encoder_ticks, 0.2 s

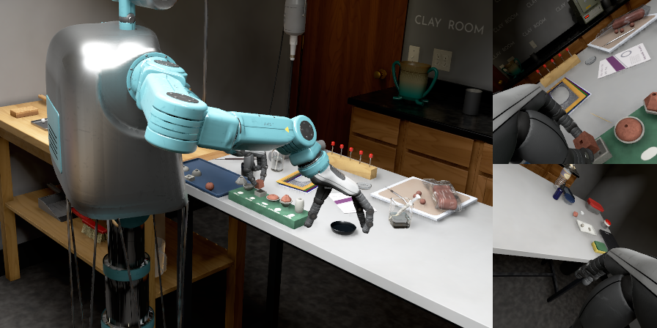R joints 77 108 -92 127 53 -52 58, 323 -504 222, 0 1 -100, 91 -42 0, 96, tips 15 -12 123, 21 106 124, 4 106 125. L joints 53 30 -93 111 6 -89 112, 429 99 75, 19 -9 -98, -92 -35 -15, 8, tips 15 -30 124, 15 -62 126, 7 -45 67. Torso joints 570. Base. Camera -394 -1588 829, 39 85 -35, 91 -41 4
2928,3280,1005,3490,2654,1454,2712,96,15,-12,123,21,106,124,4,106,125,2653,2386,989,3307,2112,1040,3319,8,15,-30,124,15,-62,126,7,-45,67,570,0,0,2048

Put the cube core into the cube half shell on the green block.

2928,3280,1005,3490,2654,1455,2712,96,15,-12,123,21,106,124,4,106,125,2648,2382,986,3300,2089,1049,3328,0,15,-36,123,16,-57,124,7,-45,67,570,0,0,2048
